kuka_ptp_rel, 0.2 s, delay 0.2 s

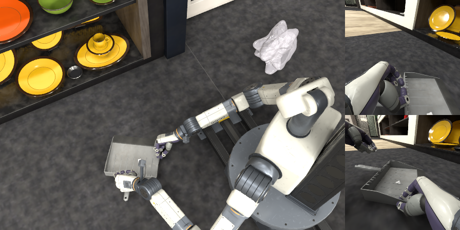R joints 38 8 -77 67 34 -16 52, 514 176 22, -11 62 -78, 91 38 17, 0, tips 16 38 124, 17 52 125, 7 44 70, -10 40 62, -21 40 56. L joints -3 38 -4 104 19 -46 79, 564 362 120, 47 -45 -76, -69 -72 0, 1, tips 18 -31 106, 19 -51 108, 7 -43 72, -10 -41 64, -22 -39 58. Torso joints 10. Base. Camera 44 714 1731, 28 -39 -88, -80 -60 1

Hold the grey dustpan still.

R: GRIP(0.1)
R: SET_middle({middle_x 0.0, middle_y 0.0, middle_z -1.9})
R: SET_ring({ring_x 0.1, ring_y -0.1, ring_z -1.8})
R: SET_little({little_x -0.1, little_y 0.6, little_z -1.0})
L: PTP_REL {A1 5.54, A2 -4.73, A3 -3.57, A4 -4.67, A5 -4.44, A6 -1.61, A7 -0.39}
L: GRIP(0.4)
